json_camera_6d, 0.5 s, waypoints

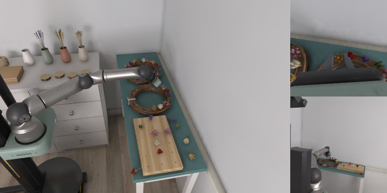R 128 -77 1370, 62 33 71, 44 61 -66, 33. Base. Camera 928, 2 -74 -67
{"arm": {"position": [0.128, -0.077, 1.370], "rotation": [0.652, -0.721, -0.233, 0.436, 0.609, -0.662], "gripper": 0.033}, "base": [0.000, 0.000, 0.000]}

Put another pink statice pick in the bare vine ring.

{"arm": {"position": [0.119, -0.061, 1.277], "rotation": [0.677, -0.680, -0.281, 0.349, 0.632, -0.692], "gripper": 0.058}, "base": [0.000, 0.000, 0.000]}
